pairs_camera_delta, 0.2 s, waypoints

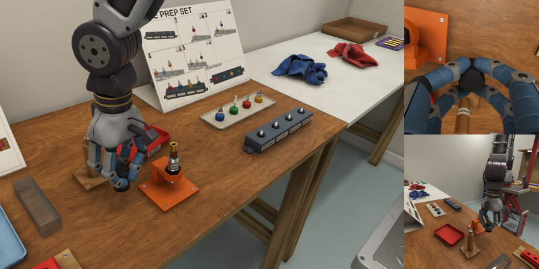R -155 74 592, -8 82 57, -56 43 -71, 3, tips 20 -8 145, 18 10 146, -18 8 145, -18 -8 145. Camera 500, 8 -82 -57

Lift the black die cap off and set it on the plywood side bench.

position x=-6 y=+31 z=+21 rotation rx=-1.2 ry=+14.9 rz=+10.9 grip=-3 thumb thumb_x=-1 thumb_y=+12 thumb_z=-6 index index_x=+0 index_y=-20 index_z=-10 middle middle_x=+0 middle_y=-17 middle_z=-9 ring ring_x=+0 ring_y=+17 ring_z=-9
